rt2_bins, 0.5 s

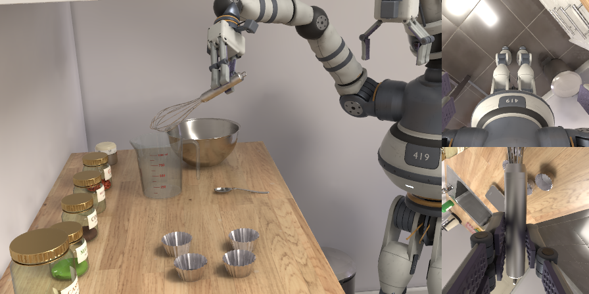R 561 -273 302, 61 44 -65, -77 16 -61, 19. L 281 -11 326, 0 0 -100, 0 -100 0, 120. Camera 1450 475 534, -72 -62 -31, -64 76 -4

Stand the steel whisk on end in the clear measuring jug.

0 124 82 154 184 108 88 255 128 128 128 128 128 128 0
